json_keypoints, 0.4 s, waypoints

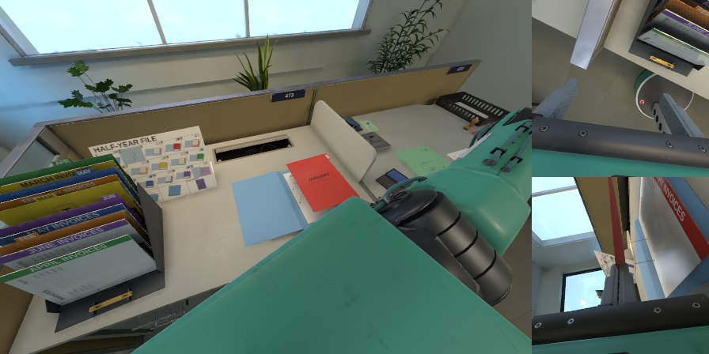R 244 -561 104, 95 30 -8, -7 -4 -100, 0. L 481 537 434, 0 0 -100, 0 -100 0, 110. Base. Head -34 50. Camera 116 -43 719, 53 -36 -77, -56 -83 0
{"right": {"points": [130.3, -597.4, 113.6, 245.0, -560.6, 113.5, 243.5, -561.4, 93.6]}, "left": {"points": [480.9, 536.5, 553.8, 480.7, 471.5, 433.8, 480.6, 601.5, 433.8]}, "base": [0.0, 0.0, 0.000], "head": [-0.593, 0.872]}

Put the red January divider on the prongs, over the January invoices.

{"right": {"points": [131.7, -587.7, 100.9, 246.3, -550.9, 102.3, 245.0, -551.7, 82.1]}, "left": {"points": [480.9, 536.5, 553.8, 480.9, 471.4, 433.8, 480.7, 601.4, 433.7]}, "base": [0.0, -0.1, 0.000]}
